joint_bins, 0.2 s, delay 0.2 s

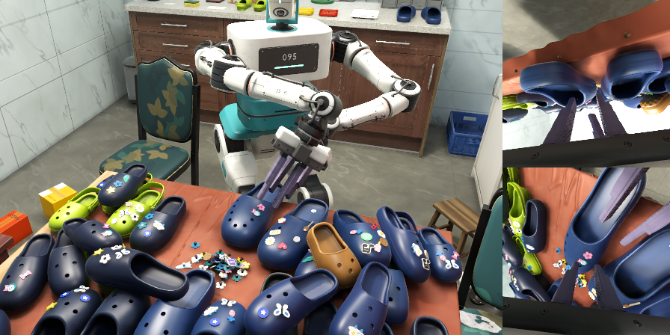R joints 101 6 -105 46 76 -103 52, 631 -223 101, 11 -56 -82, 32 80 -50, 31. L joints 75 17 -92 97 -161 32 -117, 558 -167 67, 57 -74 -36, 79 61 0, 41. Torso joints 96. Camera 1475 -512 732, -82 24 -52, 28 96 0

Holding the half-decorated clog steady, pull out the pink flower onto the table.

128 128 128 128 128 128 128 62 127 124 128 121 128 125 127 81 128
